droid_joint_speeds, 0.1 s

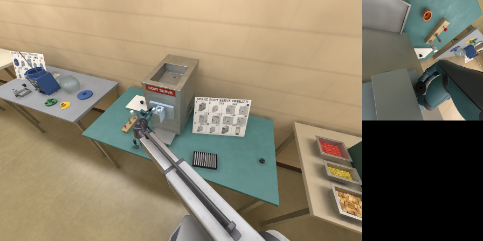R joints -60 77 218 -79 -34 -34, 607 648 269, 99 -10 8, 13 80 -58, 25, tips 12 25 122, 23 66 122, 6 65 122, -8 29 71, -16 30 61. Torso joints 704. Base. Head 21 48. Camera 26 201 961, 62 24 -75, 36 -93 0

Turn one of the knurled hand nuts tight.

[0.04, -0.17, -0.020, -1.93, 0.01, 3.15, 0.89, 0.000, 0.000, 0.000, 0.000, 0.000, 0.000, 0.000, 0.000, 0.000, 0.000, -0.003, -0.011, 0.000, 0.000, 0.000, 0.000, 0.000, 0.000, 0.00, 0.00, 0.00]
